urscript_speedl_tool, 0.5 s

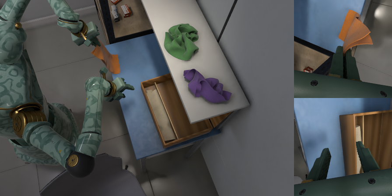R -92 1005 463, 50 82 28, 72 -57 40, 49. L -234 939 678, 35 93 11, -89 37 -28, 3. Base. Camera 1144, 0 92 40, 100 0 0

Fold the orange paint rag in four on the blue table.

speedl(in_tool([0.000, 0.000, 0.000, 0.00, 0.00, 0.00]), a=5) # right
rq_move(142) # right
speedl(in_tool([-0.001, -0.007, -0.050, -0.09, 0.01, 0.00]), a=5) # left
rq_move(255) # left
set_base([0.000, 0.000, 0.000])
